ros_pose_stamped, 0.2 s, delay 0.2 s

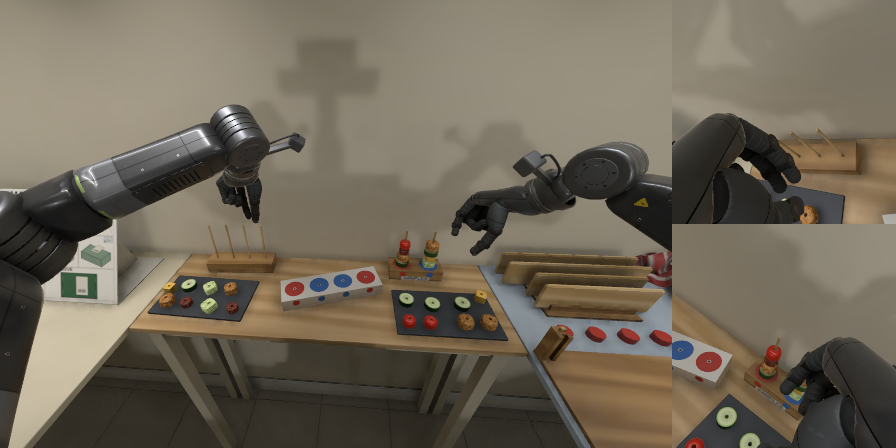R 540 -185 242, -11 33 -94, 94 34 1, 31, tips 15 15 124, 15 78 125, 6 44 75, -10 40 67, -21 39 59. L 553 272 253, 0 1 -100, -76 -65 0, 9, tips 15 -35 125, 24 -59 125, 6 -59 126, -10 -40 66, -21 -39 59. Base. Camera 89 4 544, 83 14 -54, 16 -99 -1
right_pose: {position: {x: 0.5398, y: -0.1854, z: 0.2417}, orientation: {x: -0.564, y: -0.807, z: -0.105, w: 0.143}}
right_gripper: {position: 0.0306}
right_thumb: {thumb_x: 0.0151, thumb_y: 0.0150, thumb_z: 0.1244}
right_index: {index_x: 0.0154, index_y: 0.0778, index_z: 0.1254}
right_middle: {middle_x: 0.0061, middle_y: 0.0435, middle_z: 0.0747}
right_ring: {ring_x: -0.0098, ring_y: 0.0402, ring_z: 0.0666}
right_little: {little_x: -0.0210, little_y: 0.0394, little_z: 0.0594}
left_pose: {position: {x: 0.5526, y: 0.2718, z: 0.2534}, orientation: {x: -0.909, y: 0.418, z: 0.002, w: 0.002}}
left_gripper: {position: 0.0094}
left_thumb: {thumb_x: 0.0151, thumb_y: -0.0346, thumb_z: 0.1246}
left_index: {index_x: 0.0237, index_y: -0.0591, index_z: 0.1252}
left_middle: {middle_x: 0.0058, middle_y: -0.0588, middle_z: 0.1256}
left_ring: {ring_x: -0.0102, ring_y: -0.0401, ring_z: 0.0659}
left_little: {little_x: -0.0214, little_y: -0.0394, little_z: 0.0592}
base: {forward: 0.0000, left: 0.0000, turn_left: 0.000}

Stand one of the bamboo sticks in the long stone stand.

right_pose: {position: {x: 0.5393, y: -0.1793, z: 0.2429}, orientation: {x: -0.564, y: -0.807, z: -0.103, w: 0.142}}
right_gripper: {position: 0.0310}
right_thumb: {thumb_x: 0.0152, thumb_y: 0.0145, thumb_z: 0.1240}
right_index: {index_x: 0.0154, index_y: 0.0780, index_z: 0.1254}
right_middle: {middle_x: 0.0061, middle_y: 0.0439, middle_z: 0.0745}
right_ring: {ring_x: -0.0099, ring_y: 0.0402, ring_z: 0.0668}
right_little: {little_x: -0.0213, little_y: 0.0393, little_z: 0.0599}
left_pose: {position: {x: 0.5521, y: 0.2782, z: 0.2519}, orientation: {x: -0.909, y: 0.417, z: 0.001, w: -0.001}}
left_thumb: {thumb_x: 0.0152, thumb_y: -0.0346, thumb_z: 0.1246}
left_index: {index_x: 0.0238, index_y: -0.0587, index_z: 0.1254}
left_ring: {ring_x: -0.0101, ring_y: -0.0402, ring_z: 0.0662}
left_little: {little_x: -0.0211, little_y: -0.0393, little_z: 0.0591}
base: {forward: 0.0003, left: 0.0025, turn_left: -0.001}
